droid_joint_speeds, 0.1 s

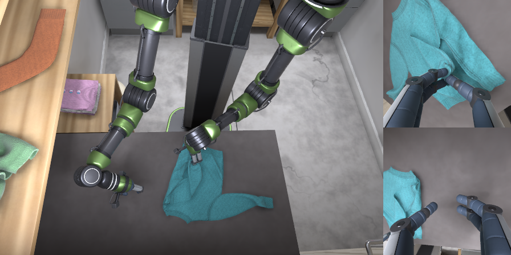R joints 15 20 76 52 -110 82, 563 -239 120, -2 21 -98, 10 -97 -21, 36, tips 0 -27 146, 12 26 147, -12 26 147. L joints -40 -2 103 21 -105 80, 370 -13 78, 27 19 -95, -77 -55 -33, 0, tips 0 6 144, 12 -7 146, -12 -7 146. Torso joints 721. Base. Camera 734 -39 1186, -42 -1 -91, -17 98 7

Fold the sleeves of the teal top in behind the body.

[0.00, 0.00, -0.01, 0.00, 0.00, 0.00, 0.72, 0.000, 0.000, 0.000, 0.000, 0.000, 0.000, 0.000, 0.000, 0.000, -0.30, -0.16, -0.03, -0.31, 0.27, -0.09, 1.00, 0.000, 0.000, 0.000, 0.000, 0.000, 0.000, 0.000, 0.000, 0.000, 0.000, 0.000, 0.000, 0.00]
